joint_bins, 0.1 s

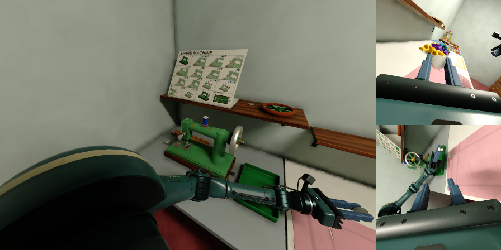R joints 45 69 -40 73 -38 78 -24, 502 -363 1031, 27 90 -35, 40 -44 -81, 39. L joints 48 8 -67 59 14 19 -134, 620 -114 939, 56 -82 11, -82 -53 21, 26. Torso joints 401. Base. Head 50 29. Camera 88 68 1356, 57 67 -48, 76 -65 0

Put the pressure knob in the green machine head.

128 128 128 128 128 128 128 91 128 128 128 128 128 128 128 39 128 133 129 139 128 128
